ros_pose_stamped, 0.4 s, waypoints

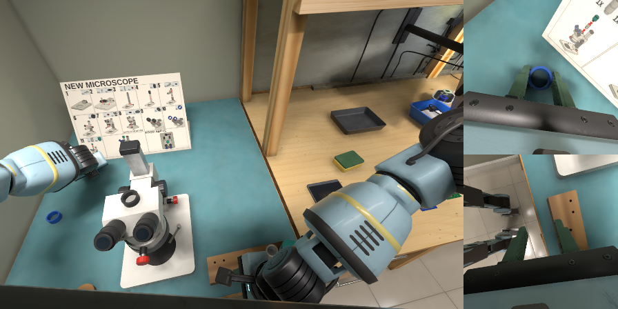R 242 0 87, 8 41 -91, 97 19 17, 46. L 616 554 17, 44 44 -78, 71 -70 1, 37. Base. Head 3 47. Camera 134 4 648, 68 3 -73, 5 -100 0
right_pose: {position: {x: 0.2420, y: -0.0002, z: 0.0872}, orientation: {x: -0.607, y: -0.765, z: -0.190, w: 0.099}}
right_gripper: {position: 0.0463}
left_pose: {position: {x: 0.6159, y: 0.5543, z: 0.0174}, orientation: {x: -0.871, y: -0.365, z: -0.305, w: 0.123}}
left_gripper: {position: 0.0367}
base: {forward: 0.0000, left: 0.0000, turn_left: 0.000}
head: {pan: 0.051, tilt: 0.820}

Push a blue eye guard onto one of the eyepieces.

right_pose: {position: {x: 0.2419, y: -0.0003, z: 0.0872}, orientation: {x: -0.607, y: -0.765, z: -0.190, w: 0.099}}
left_pose: {position: {x: 0.6940, y: 0.4516, z: 0.1040}, orientation: {x: -0.871, y: -0.386, z: -0.298, w: 0.066}}
left_gripper: {position: 0.0284}
base: {forward: -0.0002, left: 0.0001, turn_left: 0.000}
